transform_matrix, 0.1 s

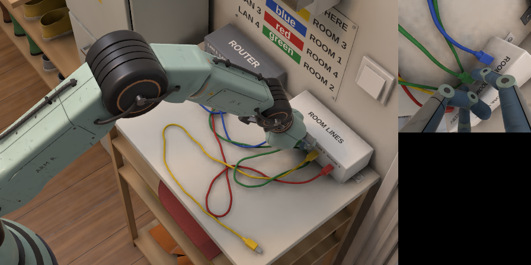R 666 36 43, 40 9 -91, 88 21 41, 31, tips 0 27 100, 19 10 147, -19 10 146. Base. Camera 156 -559 1149, 24 53 -82, 91 -42 0
matrix: -0.231 0.885 0.405 0.666 0.973 0.213 0.089 0.036 -0.007 0.414 -0.910 0.043; gripper: 0.031; thumb: 0.000 0.027 0.100; index: 0.019 0.010 0.147; middle: -0.019 0.010 0.146
base: 0.000 0.000 0.000

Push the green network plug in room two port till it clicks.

matrix: -0.231 0.886 0.401 0.667 0.973 0.212 0.091 0.036 -0.005 0.411 -0.911 0.043; thumb: 0.000 0.029 0.102; index: 0.018 0.010 0.147
